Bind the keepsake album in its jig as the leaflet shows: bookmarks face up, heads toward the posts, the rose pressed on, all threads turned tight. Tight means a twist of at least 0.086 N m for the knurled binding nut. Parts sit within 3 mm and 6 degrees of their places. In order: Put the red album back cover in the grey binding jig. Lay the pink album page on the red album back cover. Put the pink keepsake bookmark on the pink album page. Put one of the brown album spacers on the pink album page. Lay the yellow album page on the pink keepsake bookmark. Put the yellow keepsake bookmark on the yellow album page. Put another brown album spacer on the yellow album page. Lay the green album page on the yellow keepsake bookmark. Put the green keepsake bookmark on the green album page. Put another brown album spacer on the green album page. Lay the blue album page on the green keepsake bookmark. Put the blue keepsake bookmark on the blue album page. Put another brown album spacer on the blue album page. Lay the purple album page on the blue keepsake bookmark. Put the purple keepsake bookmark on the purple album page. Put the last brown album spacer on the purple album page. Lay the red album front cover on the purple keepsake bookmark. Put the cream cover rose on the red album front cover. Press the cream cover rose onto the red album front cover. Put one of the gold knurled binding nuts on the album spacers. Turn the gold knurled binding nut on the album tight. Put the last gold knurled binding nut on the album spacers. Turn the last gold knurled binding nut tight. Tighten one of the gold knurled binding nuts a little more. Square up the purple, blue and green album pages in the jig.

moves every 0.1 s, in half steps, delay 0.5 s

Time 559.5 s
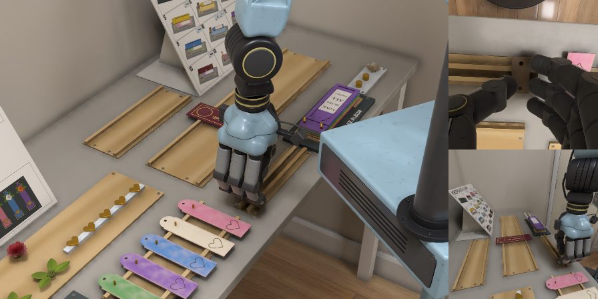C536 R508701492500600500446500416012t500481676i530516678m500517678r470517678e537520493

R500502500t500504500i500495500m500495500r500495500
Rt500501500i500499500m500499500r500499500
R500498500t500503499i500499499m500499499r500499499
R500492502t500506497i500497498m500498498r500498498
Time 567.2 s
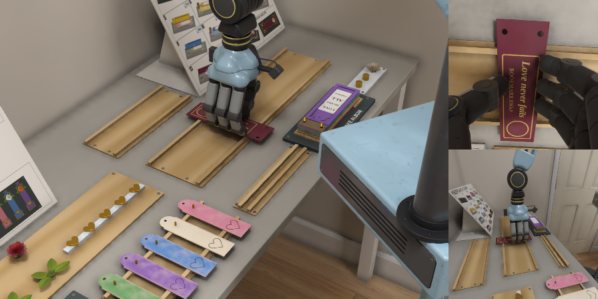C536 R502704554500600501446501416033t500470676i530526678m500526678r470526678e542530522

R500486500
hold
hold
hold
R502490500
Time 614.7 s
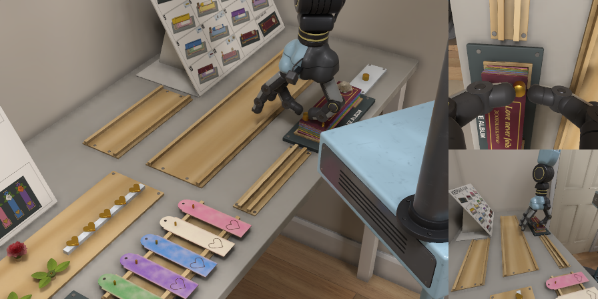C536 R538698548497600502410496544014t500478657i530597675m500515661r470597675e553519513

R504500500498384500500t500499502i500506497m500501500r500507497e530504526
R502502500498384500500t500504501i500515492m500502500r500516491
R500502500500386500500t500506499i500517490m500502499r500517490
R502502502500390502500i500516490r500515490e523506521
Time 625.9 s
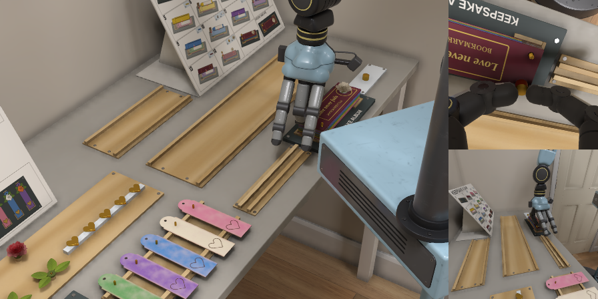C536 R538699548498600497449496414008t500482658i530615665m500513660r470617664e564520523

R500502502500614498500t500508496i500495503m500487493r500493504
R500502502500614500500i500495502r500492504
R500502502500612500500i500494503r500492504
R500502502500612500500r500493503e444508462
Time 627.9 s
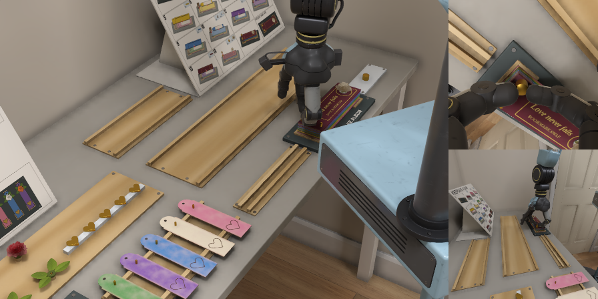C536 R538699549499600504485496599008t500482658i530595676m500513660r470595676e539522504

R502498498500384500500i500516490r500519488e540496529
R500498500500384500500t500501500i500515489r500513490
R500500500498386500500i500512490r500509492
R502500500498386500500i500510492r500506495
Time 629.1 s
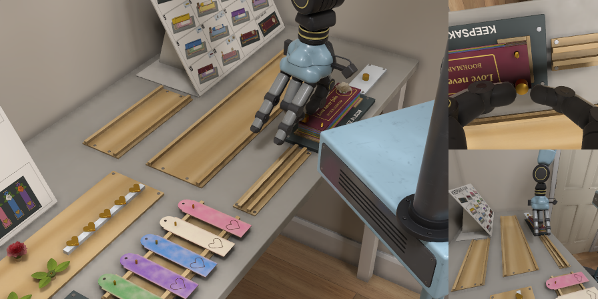C536 R538699548498600497449497414015t500480658i530625657m500518661r470625657e564520522

R500502500500466500500t500505500m500494500
R500502500500494500500
R498500500500510500500t500500499m500494500
R500500498500518500500t500500499m500499499
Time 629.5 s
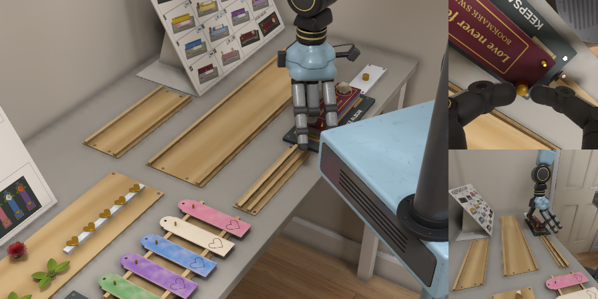C536 R539699548501600497525497403015t500480658i530625657m500518661r470625657e570521527

R500502498500536500500t500503497i500498502m500494496r500499501
R498500500500558500500i500494505m500495497r500497503
R500500500500584500500t500504498r500495504e479498483
R498500500500602500500i500495504m500494497r500494505
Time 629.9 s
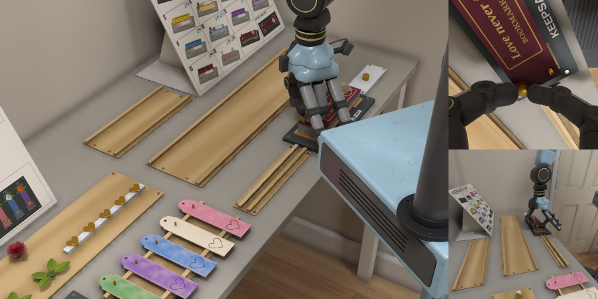C536 R539699548501600497537497407009t500482659i530625657m500514661r470625657e571521528

R498500500500612500500t500505498i500493505m500493497r500495504
R500500500500614500500i500492506m500492496r500493505
R500500500500614500500t500506497i500492506r500493505e469498478
R500500500500614500500i500492505m500491495r500493505
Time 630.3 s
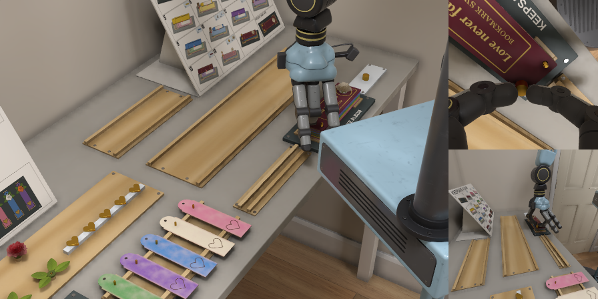C536 R538699548500600497507497400008t500482658i530621660m500513660r470623659e569521527

R498500500500614500500t500507497i500493504m500490495r500492505
R500500502500612500500t500507496i500494504m500489494r500492505
R500500502500612500500t500508496i500493504m500488494r500493504
R500502502500614500500i500493504m500487493r500493504e456504469
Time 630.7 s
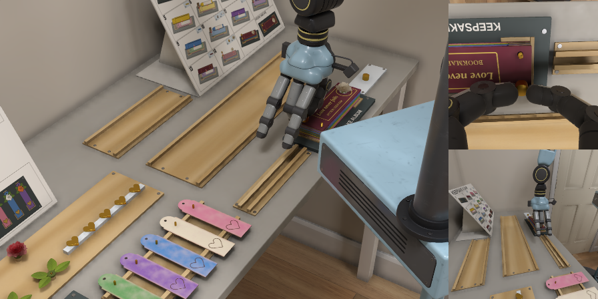C536 R538699548497600498432496427008t500482658i530613666m500513660r470615665e564520523

R500500502500614498500r500493504
R500500502500612498500i500495502r500493503
R500502502500612500500
R500502500500610500500i500496502r500496502
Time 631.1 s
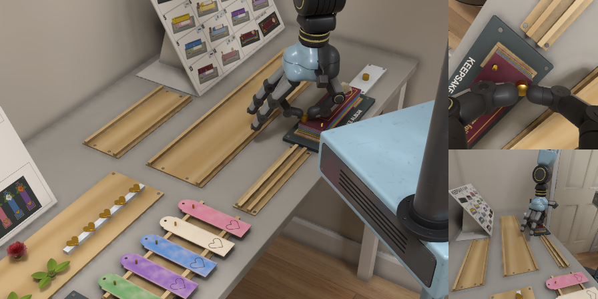C536 R538699548496600501401496513008t500482658i530605672m500513660r470606671e556520517

R500500500500592500500
R500500500500568498500
R502502500500538498500
hold
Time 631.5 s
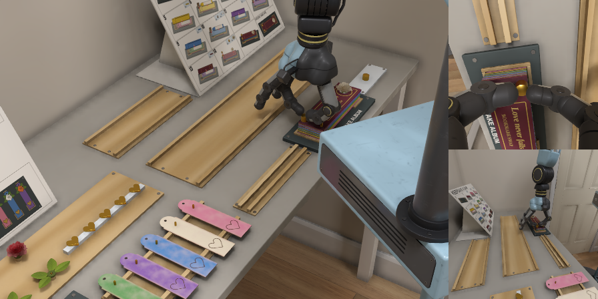C536 R538699549497600502435496576008t500482658i530598675m500513661r470598675e548521511

R500500500
hold
Rt500506497i500499500m500490495r500499500
R500500500500494500500t500502499i500499500m500496498
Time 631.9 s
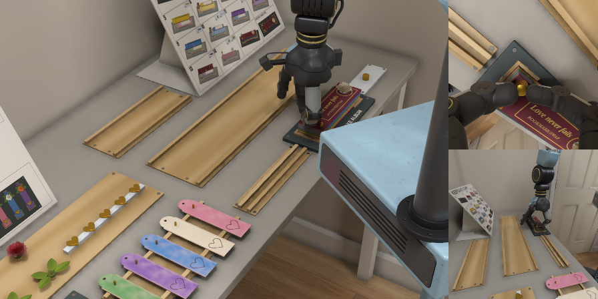C536 R538699549499600503491497600008t500482658i530596676m500513661r470596676e539523504

R500498500500484500500t500499500i500501500m500501500r500501500
R500496500500464500500i500501500r500501500
R500496500500442502500t500499500m500502500
R500496500500416502500t500498500i500505497m500504500r500505497
R500498500500396500500t500497500i500516491m500504500r500516491e546490531
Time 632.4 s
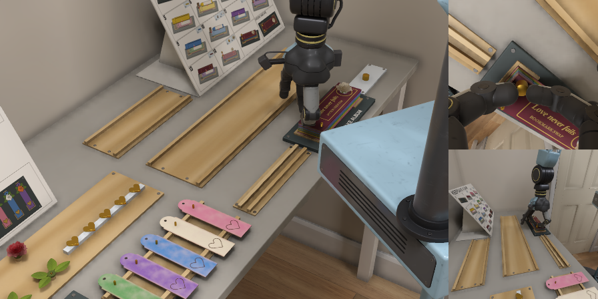C536 R538699549500600503492497600008t500482658i530595676m500513661r470595676e538523503

R500500498500386500500t500498500i500520488r500517490
R500500498500382500500i500516490r500518488
R502498500500380502500i500514489r500514489e544496533
R500498500498380502500i500510492r500511491
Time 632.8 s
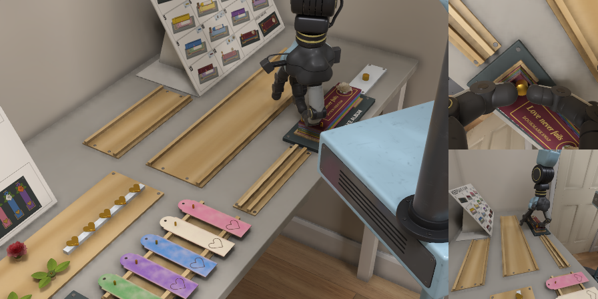C536 R538699549498600503461496592010t500481658i530596676m500514661r470596676e545521508

R500500498498378500500i500508494r500507494
R502502500500380500500r500504497
R502500498500382502500i500501499
R502500498500382502500t500501500
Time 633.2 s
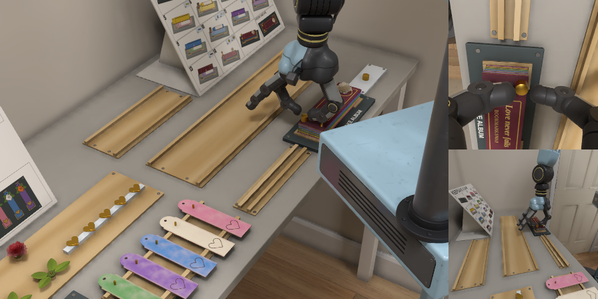C536 R538699549497600502409497542015t500479658i530614666m500518661r470612667e552520513

R502500500500380500500i500502498
R502500500500380500500i500504496
R502500500500382500500e525506520
R502502502500384500500
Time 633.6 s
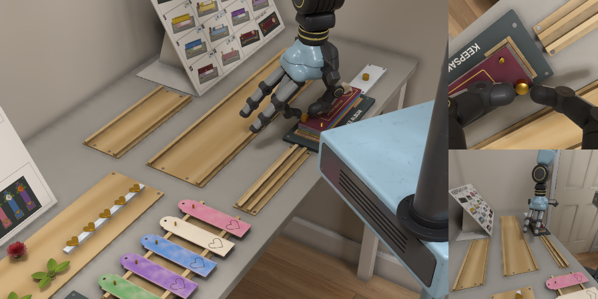C536 R538699548497600498415497447016t500479658i530624658m500518661r470624657e562520520

R500504500500400500500
R500504500500426500500t500501500i500503497m500498500
R502502500500462500500t500505500m500494500
R500500500500492500500
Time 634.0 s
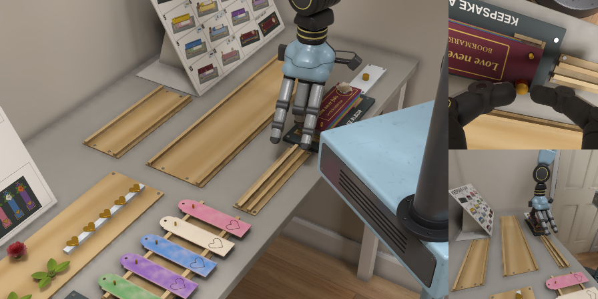C536 R538699548499600497477497403015t500480658i530622660m500518661r470625657e567520524

R500500500500510500500t500505500i500503497m500494500
R500500500500518500500t500500499m500498499
R500502498500534500500t500502497i500502498m500494496r500498502
R500502500500554500500i500501499r500496504e483498489
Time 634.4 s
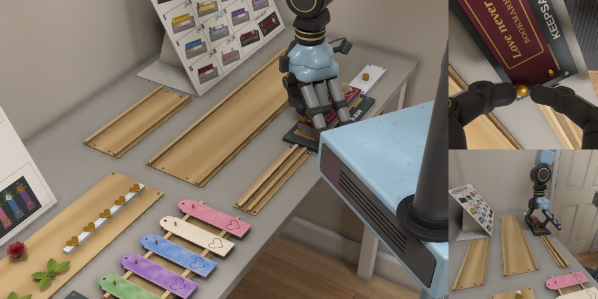C536 R539699548502600497551497414014t500480658i530622660m500517661r470625657e571522529

R498500500500582500500t500504498i500500499m500494497
R498500500500604500500t500505498i500499500m500493497
R500500500500616500500r500497502
R500500500500618500500t500506497i500501499m500492496r500497502
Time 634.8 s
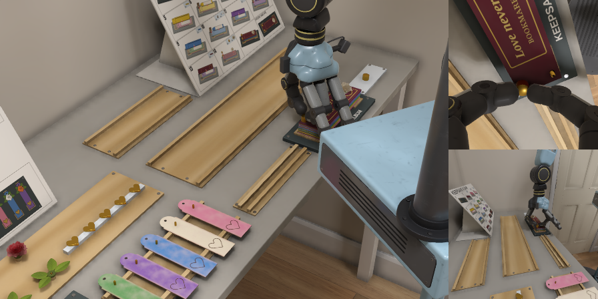C536 R539699548502600497544497410008t500482659i530621660m500514661r470625657e571522528

R500500500500616500500m500491495r500496503e467496476
R498500500500614500500t500506497i500503498m500490495r500493505
R498500500500596500500t500507496i500502498m500489494r500492505
R500500500500574500500
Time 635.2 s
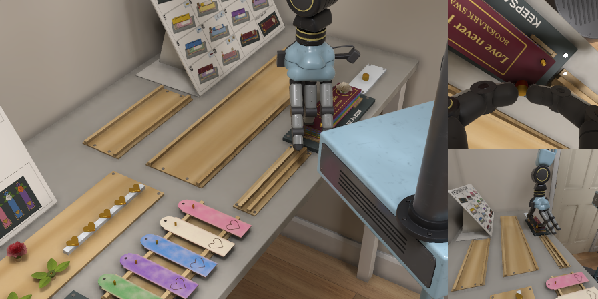C536 R538699548500600497493497400008t500482658i530617664m500513660r470621660e567521525

R500500500500546500500t500508496i500501499m500488494r500494504
R500500500500524500500i500502499m500487493r500496503
R500500500500512500500t500509495m500486492r500496503
Ri500502498m500485492r500496503
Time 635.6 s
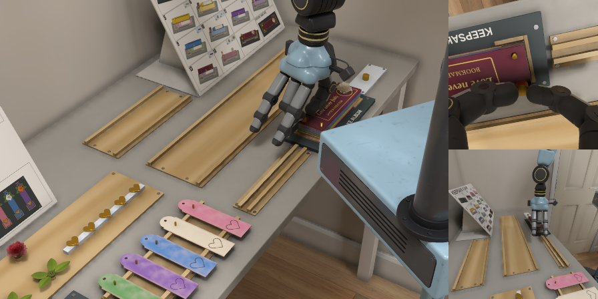C536 R538699548496600498414496449008t500482658i530614666m500514661r470615665e560520520

R500500500500502500500
Rt500510494i500497502m500484491r500496502
Ri500494504m500483490
Rt500511494i500492505
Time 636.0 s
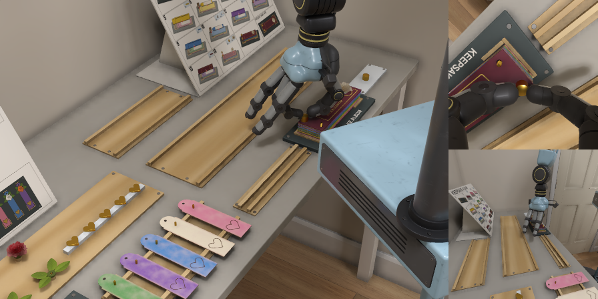C536 R538699548496600499403496477008t500482658i530612667m500514661r470608669e558520519

Rt500509495i500496503m500485492r500498501
R500500502500494500500t500504498i500502499m500494497r500500501
R502498502500486500500t500499500i500505497m500501500r500501500
R502498502500468500500i500504497
